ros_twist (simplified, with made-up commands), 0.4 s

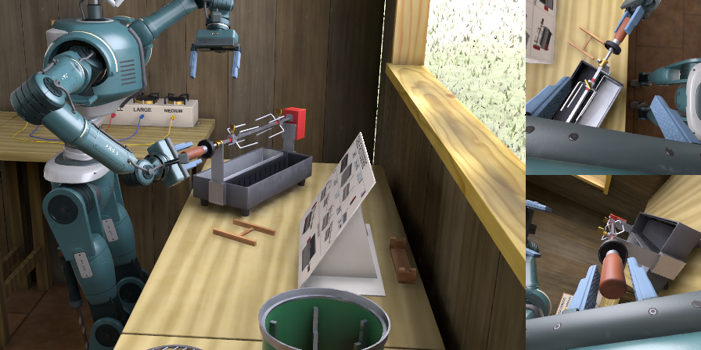R 326 -209 203, 49 87 -1, 50 -29 -81, 39. L 361 -23 382, -4 -47 -88, -98 18 -5, 110. Base. Camera 577 -1903 705, -4 95 -31, 100 5 2

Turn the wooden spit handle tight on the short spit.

right_twist: {linear: {x: 0.000, y: 0.000, z: 0.000}, angular: {x: -0.98, y: -1.73, z: 0.01}}
right_gripper: {position: 0.039}
left_twist: {linear: {x: 0.000, y: 0.000, z: 0.000}, angular: {x: 0.00, y: 0.00, z: 0.00}}
left_gripper: {position: 0.110}
cmd_vel: {linear: {x: 0.000, y: 0.000}, angular: {z: 0.000}}
